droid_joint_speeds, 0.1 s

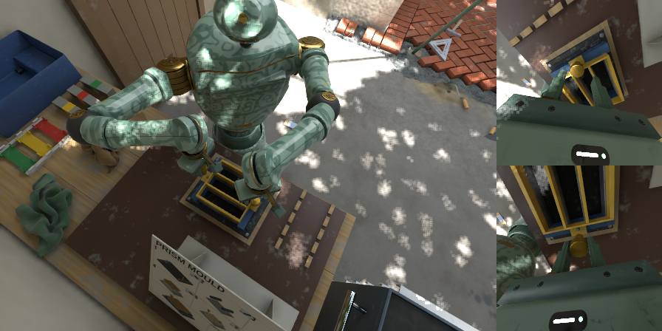R joints 121 54 -85 124 -114 123 -17, 424 -215 151, 0 0 -100, 72 -69 0, 31. L joints 117 -11 -81 48 -131 129 18, 564 -78 173, 0 0 -100, 6 -100 0, 48. Torso joints 206. Base. Camera 743 -165 815, -40 13 -91, 25 97 3

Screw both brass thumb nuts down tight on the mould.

[0.00, -0.02, 0.02, 0.01, 0.01, 0.00, 0.04, 0.81, 0.00, 0.00, 0.00, 0.01, 0.00, 0.00, 0.01, 0.57, 0.000, 0.000, 0.000, 0.00]
